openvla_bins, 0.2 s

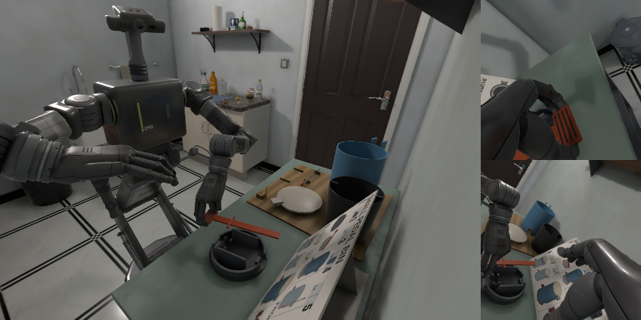R -182 62 424, 37 73 58, 81 -56 19, 96, tips 15 -12 123, 21 106 124, 4 106 125, -13 107 122, -28 104 102. L -97 172 711, 5 90 43, 38 -41 83, 54, tips 16 -10 125, 24 -80 126, 7 -80 126, -10 -43 56, -22 -42 50. Base. Camera 1383, 1 -90 -44

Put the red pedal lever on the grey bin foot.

128 128 128 128 128 128 255 128 128 128 128 128 128 128 128 128 128 128 128 128 128 128 118 148 125 128 140 134 106 128 128 128 128 128 128 128 128 128 128 128 128 128 128 128 128 128 128
